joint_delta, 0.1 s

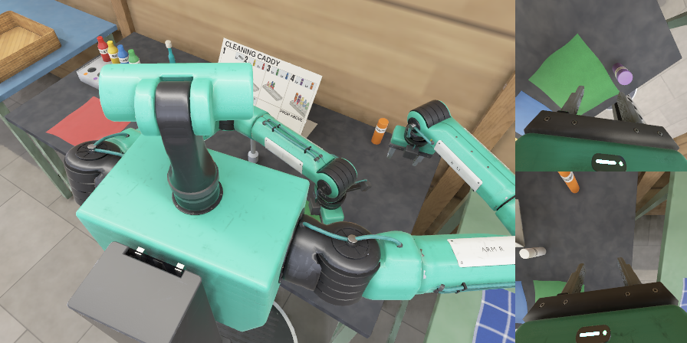R joints 80 67 -81 114 -104 82 -133, 566 -359 225, 24 0 -97, 0 -100 0, 62. L joints 75 -13 -91 104 76 -96 55, 300 -197 170, 0 0 -100, -87 -49 0, 64. Torso joints 687. Base. Camera -199 -207 1008, 57 23 -79, 37 -93 0

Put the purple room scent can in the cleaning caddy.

L492450480464488515475500 B500500500
